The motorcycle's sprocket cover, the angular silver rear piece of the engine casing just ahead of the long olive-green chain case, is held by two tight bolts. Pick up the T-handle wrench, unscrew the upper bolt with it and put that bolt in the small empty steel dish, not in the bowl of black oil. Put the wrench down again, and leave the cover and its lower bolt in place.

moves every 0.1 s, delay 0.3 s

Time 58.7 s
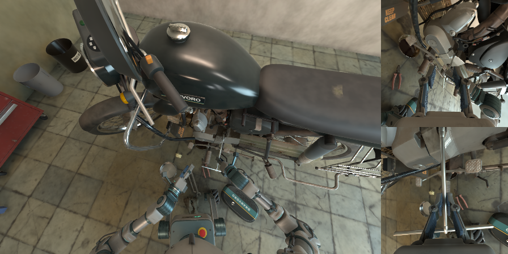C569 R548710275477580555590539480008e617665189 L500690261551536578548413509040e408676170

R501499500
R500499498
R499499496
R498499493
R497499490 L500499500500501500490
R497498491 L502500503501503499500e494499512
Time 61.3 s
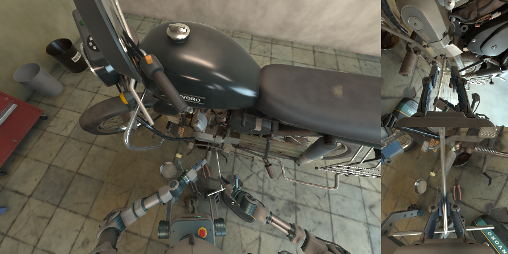C569 R551720246456573552590536525008e634645177 L521702271572524565537407494030e413679195

R501498499500499500500 L518504516
L511502510
hold
hold
hold
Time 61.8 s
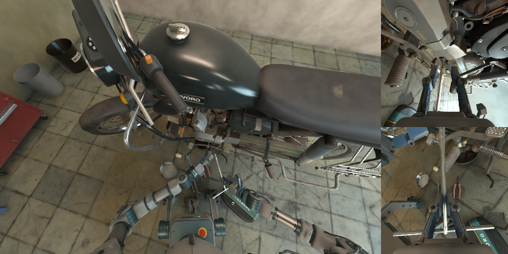C569 R554721245449573546586537536008e638639183 L532706279572524565537407494030e425681202

hold
hold
hold
R500497499
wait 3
L504500506500500500496
L508502513
L509502513
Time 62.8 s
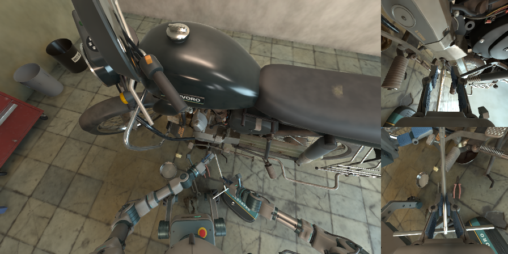C569 R554721245449573546586537536008e638639183 L533707280572524565537407494030e426681203

L507502510
L507501508
L507501506
Le505499507
hold
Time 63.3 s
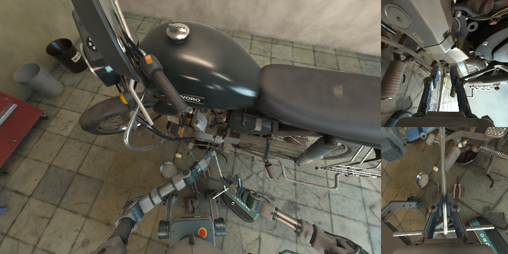C569 R554721245449573546586537536008e638639183 L537708285572524565537407494026e431681207

hold
L500498499500500500474
hold
hold
hold
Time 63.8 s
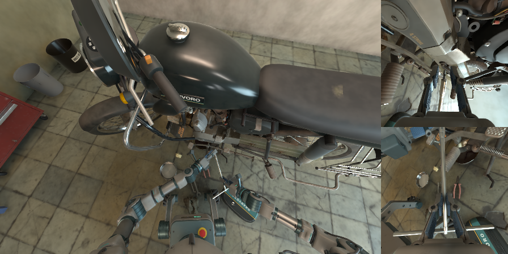C569 R554721245449573546586537536008e638638183 L538709287572524565537407494026e433681208

hold
hold
hold
hold
L498497503
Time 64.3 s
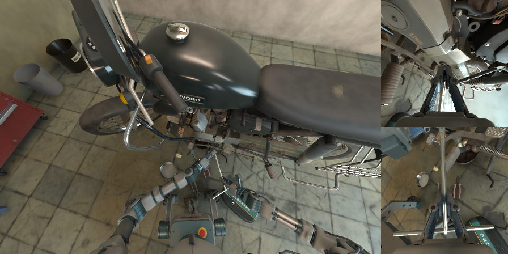C569 R554721245449573546586537536008e638638183 L538709287571524566538408493004e433681208

L497496507
R500498499 L496496509
L492495510e494494513
L479492510e481491513
L465490509e469489510
L457495503501500503500e461487506
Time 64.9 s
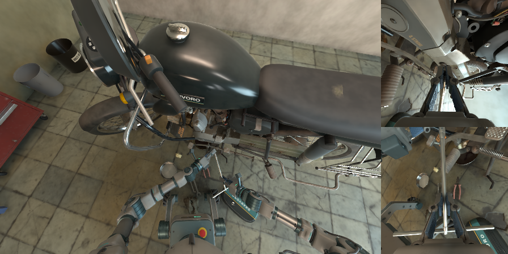C569 R553720246449572547586537536008e638639183 L538709288572525565537407494004e432680210

L460505489501504507500e458483507
L459513483501506511500e457478510
L458520478501508513500e458475509
L457522476501509514500
L457522476501508515500e466471509
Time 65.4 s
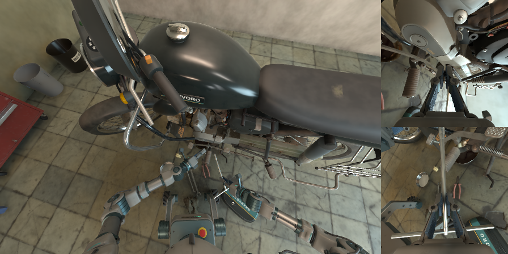C569 R554721245449573546586537536008e638638183 L519709287572530563544410492004e414674214

L457523476501508515500e469471509
L457523477501509515500e473474505
L458524477500509515500e478475506
L459525478500508515500e483476509
L462527481501508516500
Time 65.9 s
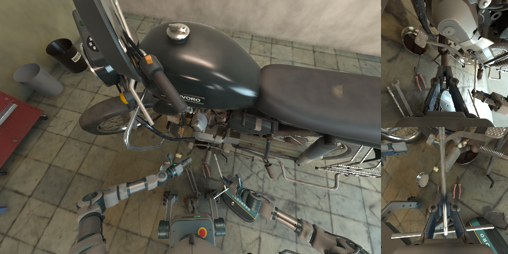C569 R554721245449573546586537536008e638638183 L496722274570548553565426482004e394659218

L465529484501509516500
L469531487500509516500
L472534489500508516500
L476536492501508516500
L479538494501509516500
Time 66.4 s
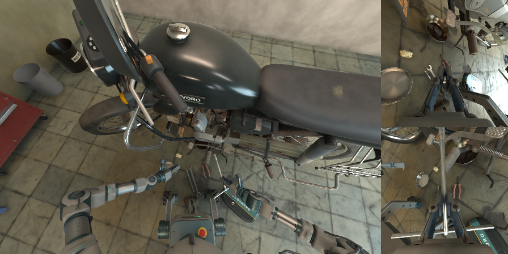C569 R554721245449573546586537536008e638639183 L475737264561567543579447470004e385648220

L481539496501509517500
L482540497501509517500
L482540497500508517500e532509524
L483540497500508517500e535511522
L483540497500509517500e538514517
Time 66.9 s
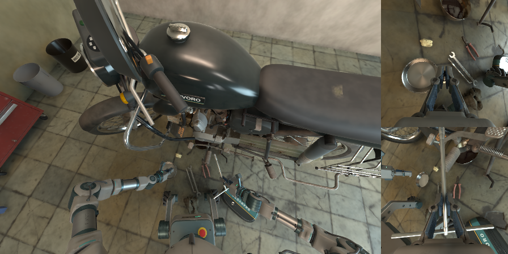C569 R554721245449573546586537536008e638638183 L462758261544582536586473456004e391649229

L484537497500508516500e543513517
L490521498501504510500e531507513
Le513502506
hold
hold
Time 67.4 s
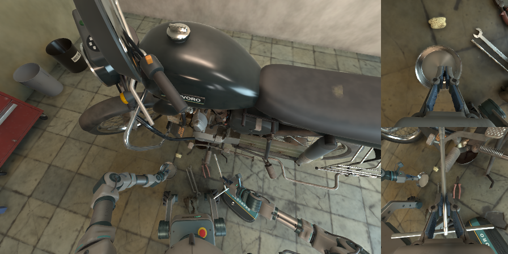C569 R554721245449573546586537536008e638638183 L453780260524592532582499442004e410655238

hold
hold
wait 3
L497515503500499500500
L493531505500498500500
L494532503
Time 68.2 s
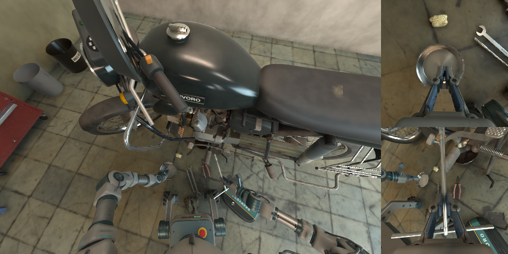C569 R554721245449573546586537536008e638638183 L453780260522592532582500442004e413655240

L497525501501499500500
L499518500
L499513499
L499509499
L499506499
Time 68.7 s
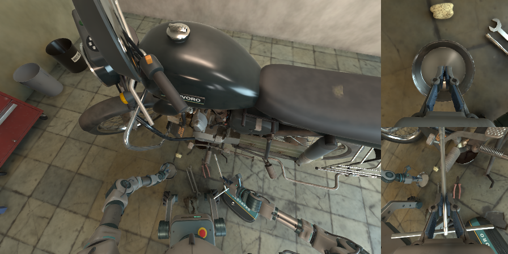C569 R554721245449573546586537536008e638638183 L451793262522592532583500444004e419667229

L500504500
L500504499
hold
hold
hold
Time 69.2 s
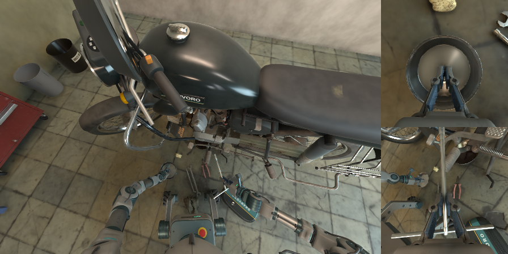C569 R554721245449572547586537536008e638639183 L450799262521592532583500444004e424673223

hold
L500503499
R499497500499501499500 L500501499
R496494502495505498500 L500500499
R493491503491510497500 L500499499499500500518
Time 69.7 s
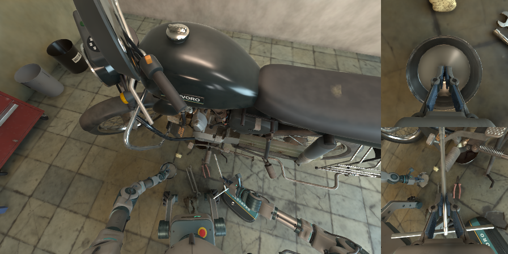C569 R553721246449573546586537536008e637639184 L450799263522592533583500444004e423674222

R491491503489513496500
R491491503489513496500
R491491503488513496500e487521505 L499499500
R491491503488513496500e484524506 L501497500
R491491503489513496500 L502487500
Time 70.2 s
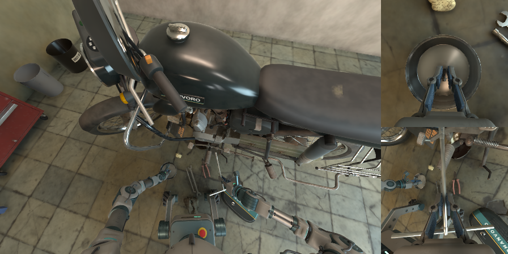C569 R551718246461581543592536517008e636642185 L450798262521592532583500444021e423673223

R492493503489512496500 L501474500501500499500
R495502502490510495500 L499466500502500499500e478471528
R498513501492507494500 L499462499503500498500
R501528501494503494500 L500457500505500497500
R504540501495499493500 L500452501506500495500e461474502
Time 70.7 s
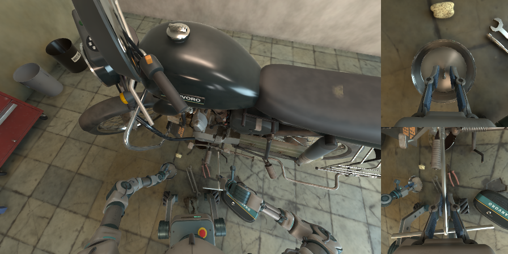C569 R547715248477592531595529486008e628655189 L451791261522592533583500444024e419667229

R507547501496498492500 L500450502507500494500
R508549501496497493500 L500452503508500495500
R510548503497497493500 L501470502505501496500
R511547505499497494500 L501489500502501498500
R512547510501496495500e482513505
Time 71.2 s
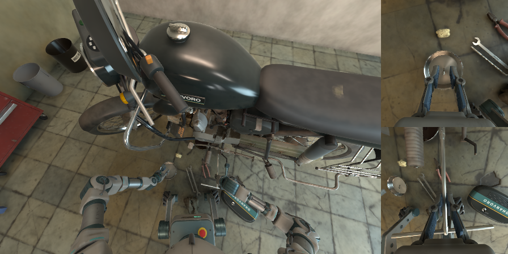C569 R549736249490597521597514482008e618664192 L451767261528586543583500445024e400651235

R514545515503496496500
R515544517504497497500
R514544518505497497500
R512544518507497497500 L500499500
R510544520509498497500
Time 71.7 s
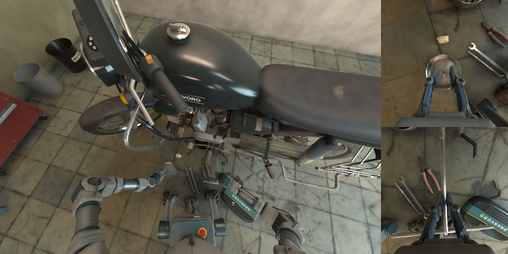C569 R556764254499598520599504488008e609671195 L451762261530584545583500444024e395647233

R509545520509499497500
R507543518509499498500
R504531510506499499500
R501519502
R500511500
